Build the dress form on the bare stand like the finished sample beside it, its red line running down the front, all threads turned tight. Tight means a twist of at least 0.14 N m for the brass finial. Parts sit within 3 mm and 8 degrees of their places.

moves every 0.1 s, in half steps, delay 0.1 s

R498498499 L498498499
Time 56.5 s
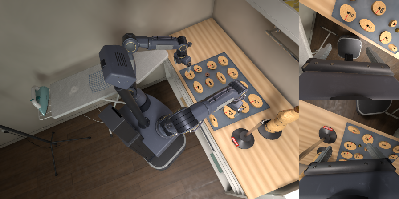C561 R563745347500600500430500572110e498668307 L507754439500600500570500428110e433671429

R498492499 L498492499
R498478499e500482500 L498480499e500482500
R496462501e500464500 L496464499e500464500
R496452501e500454500 L496452499e500454500
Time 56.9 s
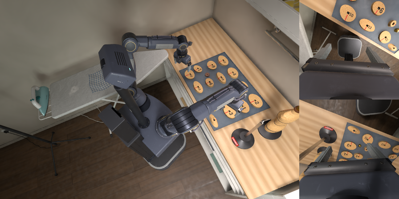C561 R563742347500600500430500572110e498667306 L507751439500600500570500428110e433670428

R496454499e502456501 L496454501e500456500
R498464499e502460501 L497464501e504460501
R498482499e503476503 Le504476501
L498496499
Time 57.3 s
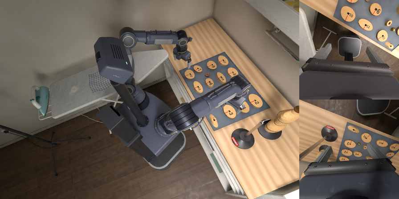C561 R563733347500600500430500572110e498657306 L507743439500600500570500428110e433660428

hold
hold
hold
hold
B500500504
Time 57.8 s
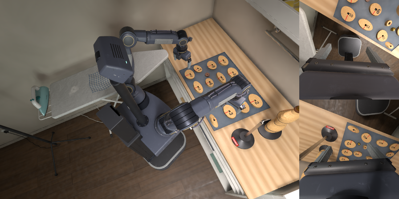C561 R563734347500600500430500572110e498656307 L507743439500600500570500428110e433659428

B501499511
B502498521
B504497530
B505496539
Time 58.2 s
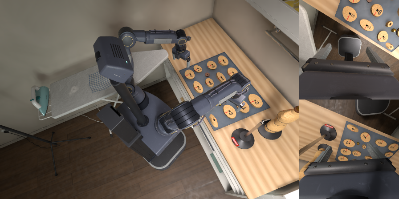C561 R564734351500600500428500570110e500656309 L505743441500600500572500430110e431659428

B505495546
B506494554
B507494562
B508494566
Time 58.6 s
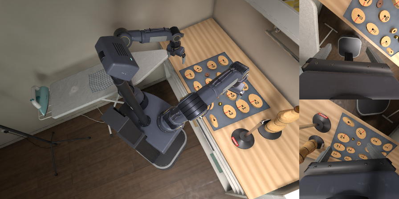C561 R566734369500600500420500559110e509656318 L495743450500600500580500441110e425659427

R497498501 B508493574
B509492577
B509492581
B509492582
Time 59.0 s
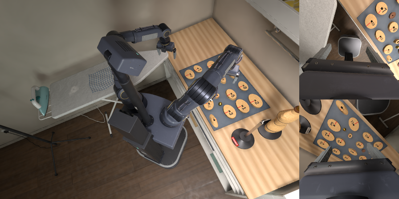C561 R564734396500600500409500541110e519656335 L479743461500600500591500459110e414659424

B510492585
B510492586
B510492585
B509492581
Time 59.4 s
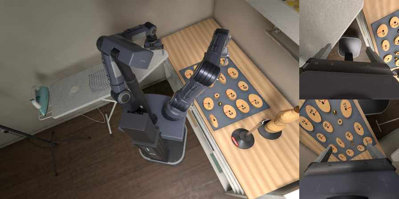C561 R556734428500600500402500518110e527656357 L457743469500600500598500482110e403659418

B509492580
B509492577
B509493573
B508494566
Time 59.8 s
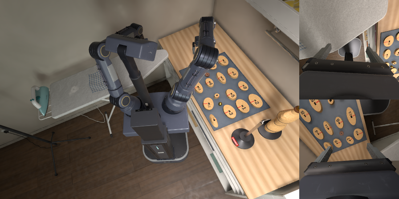C561 R540734454500600500400500494110e529656379 L434743472500600500600500505110e394659409

B506494559
B505495553
B505495545
B505496537
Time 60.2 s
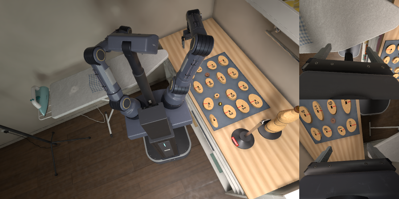C561 R525734472500600500403500477110e527656395 L417743470500600500597500523110e389659401

B503497528
B502498519
B501499510
hold
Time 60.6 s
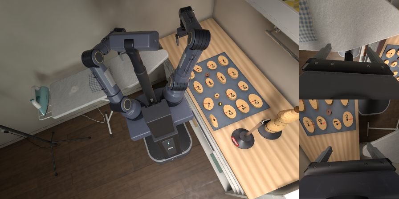C561 R516734479500600500405500468110e525656403 L409743468500600500595500532110e387659397

hold
hold
E490501
E466504
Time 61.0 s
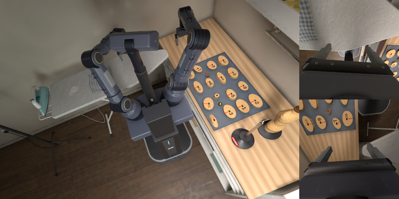C561 R515734480500600500405500468110e525656404 L409743468500600500595500532110e387659397

E433508
E400512
E377514
E369515
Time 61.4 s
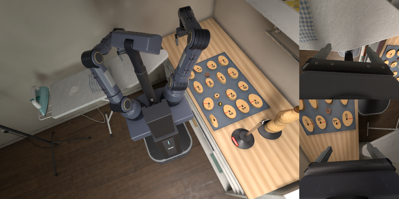C561 R515734480500600500405500468110e525656404 L409743468500600500595500532110e387659397

E379514
E405511
E440507
hold
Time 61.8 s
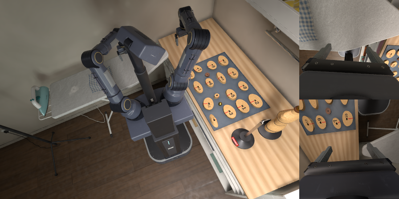C561 R515734480500600500405500468110e525656404 L409743468500600500595500532110e387659397

hold
hold
hold
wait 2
R511506483 L496498495
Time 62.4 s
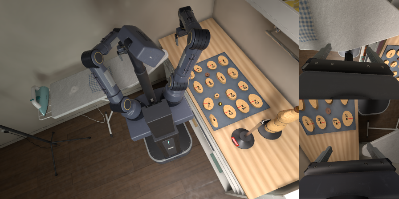C561 R515734480500600500405500468110e525656404 L409743468500600500595500532110e387659397

R527514467502502497478 L492498494
R546524447504506491500 L486498493
R560532429506510485500 L480500491
R572538416509516472500 L472500488
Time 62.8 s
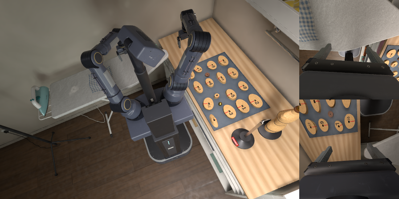C561 R521737474503600501405503470110e525656398 L407743468500600500595500532110e386659396

R578540406511524459500 L466498486
R582542401506528448500 L461498486
R584542397497528445500 L461498486
R584542397480524448500 L461500486
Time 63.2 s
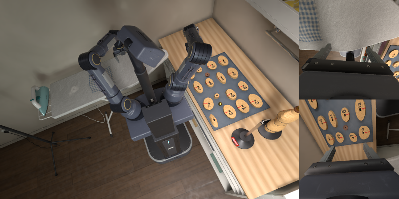C561 R537746455530595505406530486088e523657381 L401743465500600500595500532110e383659393

R582542396463524451500 L461500486
R578542399446522459500 L461498486
R577542405436518466500 L461498486
R571542413431516477500 L464500485
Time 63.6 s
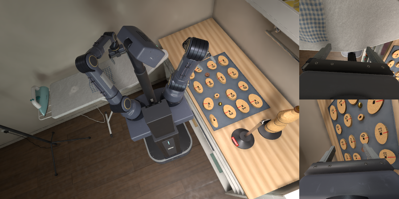C561 R554755434559577476419558489088e521655391 L392743463500600500595500532110e380658390

R569544416430516486500 L462500484
R573550417427516497500 L461498486
R577554419434514508500 L461498486
R580562421448512523500 L462498484
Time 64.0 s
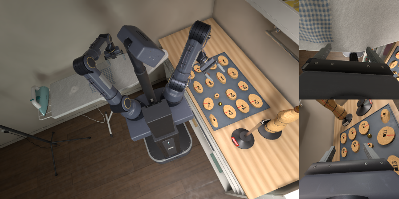C561 R569765416561549438423556468088e530663424 L384743460500600500595500532110e378658387

R579568426466510535500 L462498481
R579572433484508545500 L459498482
R573572443502506550500e560536480 L462500484
R573572446514502548500 L461500486
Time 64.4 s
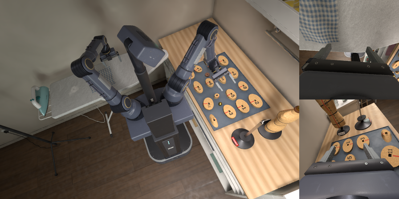C561 R586779401545542421411526463088e543678437 L376743457500600500595500532110e376658383

R574574444520500542500 L464500485
R573566446519500530500 L467498488
R568556449512500518500 L475500490
R551542460 L481500492
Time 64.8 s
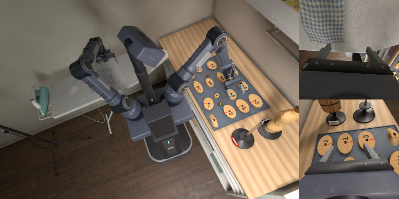C561 R601794390528561426406503466088e556685430 L369743455500600500595500532110e374658381

R533526472 L489500495
R516510484
hold
R498498499502500501500
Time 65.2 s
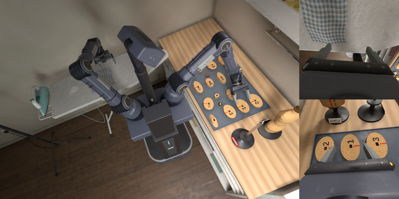C561 R610801383526564428406500466088e562692428 L367743454500600500595500532110e374658381

hold
hold
hold
hold
L498498496
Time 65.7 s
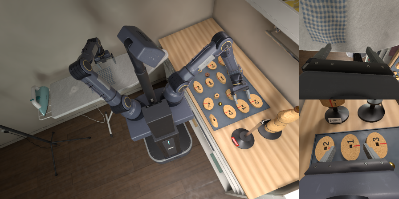C561 R610801383526564428406500466088e562692428 L367743454500600500595500532110e374658381

L496498495
hold
R498498499
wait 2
R501508488
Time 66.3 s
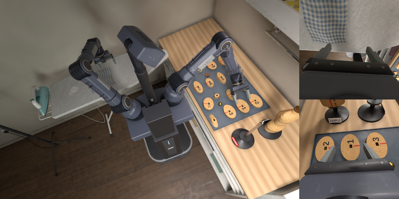C561 R610800383526564428406500466088e562691428 L366743454500600500595500532110e374658380

R503518478
R506532470501498498500
R507540471
R505538479
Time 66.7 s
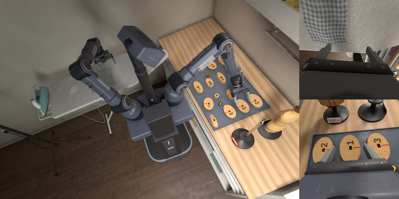C561 R610804380527564428406500465088e564695428 L366743454500600500595500532110e374658380

R502530487
R499516494e509514497
hold
hold
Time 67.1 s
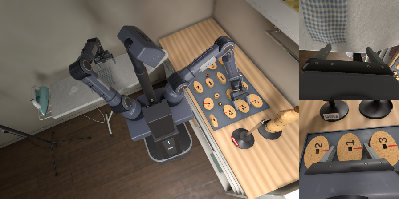C561 R611811377527564428406500465088e567701429 L366743454500600500595500532110e374658380

R498498499500500500482
hold
hold
hold
hold
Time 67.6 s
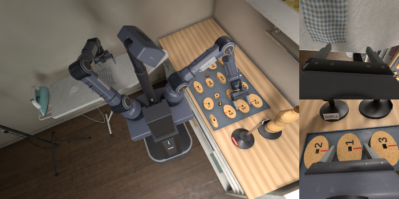C561 R611811377527564428406500465084e567701428 L366743454500600500595500532110e374658380

hold
hold
hold
R498480499
R496454499498500499500
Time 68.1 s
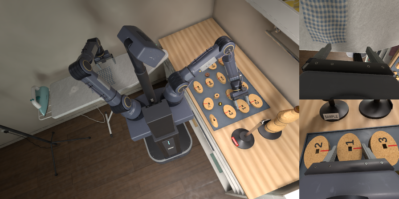C561 R611811377527564428406500465074e567701428 L366743454500600500595500532110e374658380

R491422499495498497500
R485396497490498490500
R479374495473494479500
R472362495455490470500e443450527
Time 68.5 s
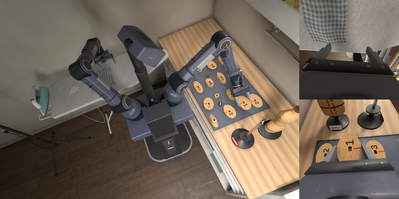C561 R609793377531559425407503464074e560689428 L366743454500600500595500532110e374658380

R465356495444488469500e449462526
R460356495444488476500
R452360492451490491500
R449366487465496505500
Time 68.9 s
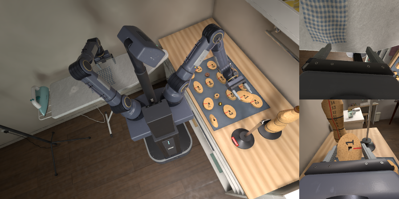C561 R601764377546522414411504454074e549679432 L366743454500600500595500532110e374658380

R450376478484502516500
R453386470504504522500
R458402462523506520500
R465416455538510516500
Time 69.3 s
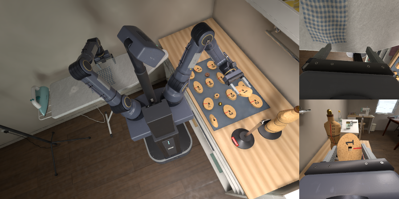C561 R591739372543522413412491454074e531661415 L366743454500600500595500532110e374658380

R478426444549514514500
R486434435554518510500
R496440425546516507500
R502446419533512505500
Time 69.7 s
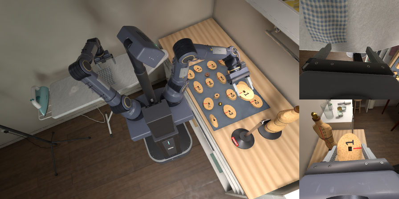C561 R587724360531555423408498462074e507653385 L366743454500600500595500532110e374658380

R503462432518506502500
R502474451
R501486474
hold
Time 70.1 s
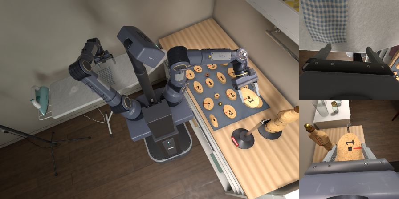C561 R587717347527564429406501465074e499654376 L366743453500600500595500532110e374658380

hold
hold
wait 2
R503502499
hold
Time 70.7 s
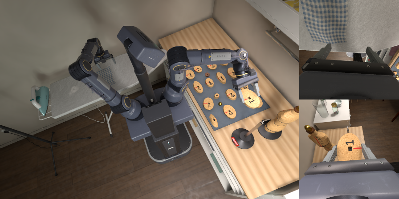C561 R587716347527564428406501465074e498654376 L366743454500600500595500532110e374658380

hold
hold
R507500478
R518500456
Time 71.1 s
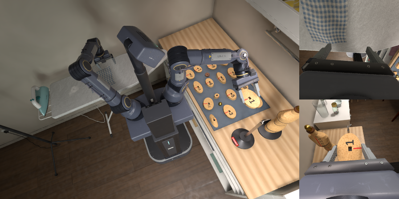C561 R588717347527564428406501465074e499654377 L366743454500600500595500532110e374658380

R528502430
R536504411500502500500
R541506400
R540508406
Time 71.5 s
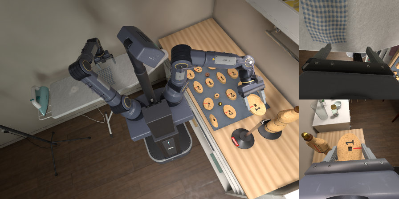C561 R593717334526564428406500466074e504654378 L366743454500600500595500532110e374658380

R528514430
R517520454
R508524477
R503526492500500500500
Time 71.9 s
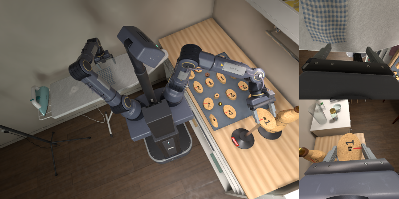C561 R599720319526564428406500466074e513655377 L366743453500600500595500532110e374658380

R500528500
R500528500
R500528500
R500532500
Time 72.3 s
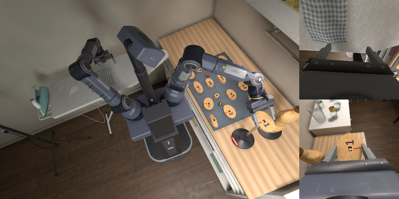C561 R600726318526564428406500466074e515656377 L366743454500600500595500532110e374658380

R498546499
R499564497
R499586497
R499604497
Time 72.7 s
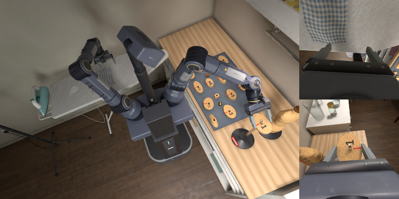C561 R600736318526564428406500466074e519658375 L366743454500600500595500532110e374658380

R499614497
R499616497
R499614497
R501614498
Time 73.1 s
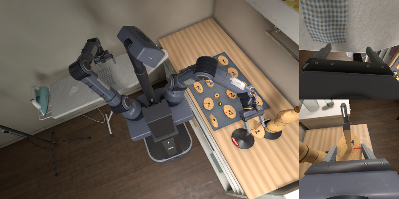C561 R600759318526564428406500466074e530665364 L366743454500600500595500532110e374658380

R501614498
R499610497
R499598497
R499582497
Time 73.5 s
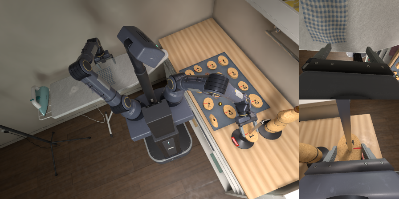C561 R600783318526564428406500466074e541681350 L366743454500600500595500532110e374658380

R499556497
R499534497500500500513
R499514497
R499504497
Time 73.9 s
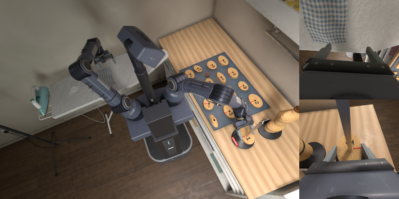C561 R600796318526564428406500466074e547692345 L366743453500600500595500532110e374658380

hold
hold
hold
hold
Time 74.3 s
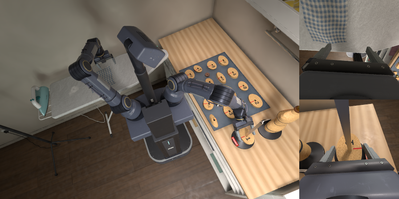C561 R600797317526564428406500466087e547693344 L366743453500600500595500532110e374658380

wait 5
R497498501
hold
hold
hold
R495490518
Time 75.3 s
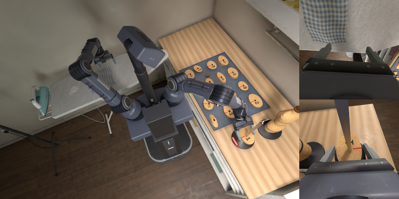C561 R600797318526564428406500466087e547693344 L366743453500600500595500532110e374658380

R490482539
R492472569
R498468593501500503500
R515472609500498507500
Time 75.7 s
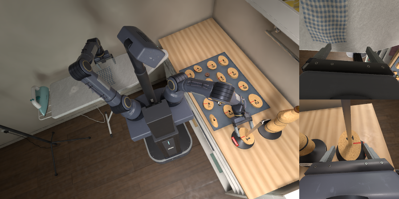C561 R598794326526564428406500466087e548689348 L366743453500600500595500532110e374658380

R534480617498498511500
R551488617499500509500
R562494615500500507500
R567502611
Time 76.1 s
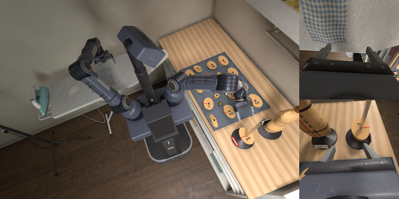C561 R605789350523565428406495465087e556689359 L366743454500600500595500532110e374658380

R570506610501500498500
R572512611502498494500
R566518605501496491500
R562530600500496490500
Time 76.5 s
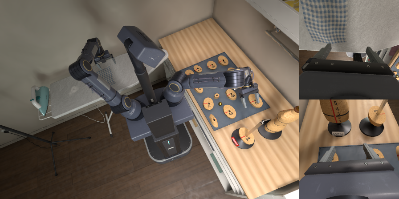C561 R619790373523566428406495465087e569699371 L366743454500600500595500532110e374658380

R554538585501498491500
R537536559501498496500
R524526536
R510514517
